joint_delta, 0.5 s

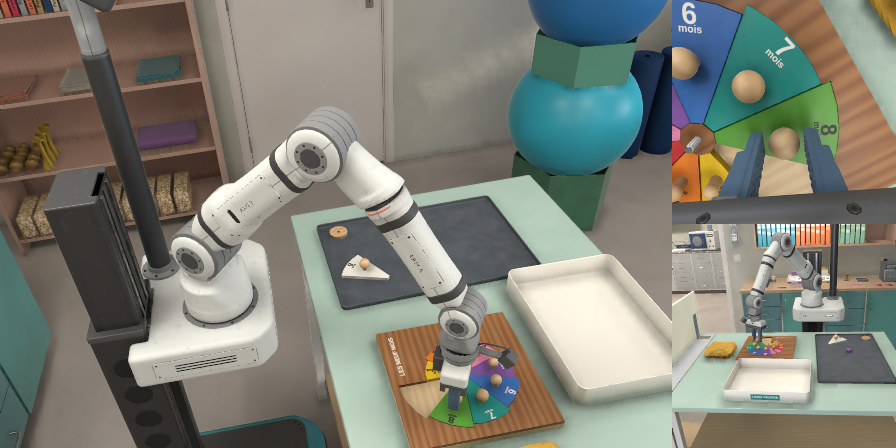R joints 35 41 105 0 34 -5, 495 -303 51, 0 0 -100, -50 -87 0, 32. Torso joints 550. Base. Camera 199 -983 1005, 10 80 -59, 98 -18 -6

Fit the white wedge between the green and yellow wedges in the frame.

R474441543499517507516 B500500500
